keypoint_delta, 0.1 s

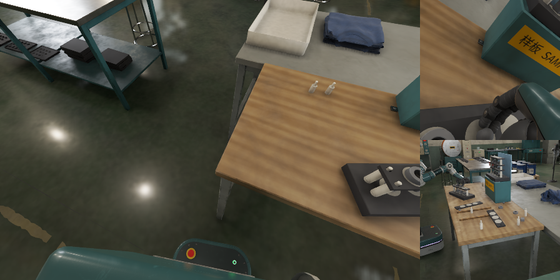R 546 386 162, -1 100 -2, 64 2 77, 17, tips 15 29 124, 24 60 126, 7 62 126, -10 43 56, -22 42 51. Base. Camera 503, 0 83 55, 100 0 0

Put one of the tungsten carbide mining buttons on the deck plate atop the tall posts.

R499484504489499487511499513t500493500i500511500m500508500r500499504l501497503
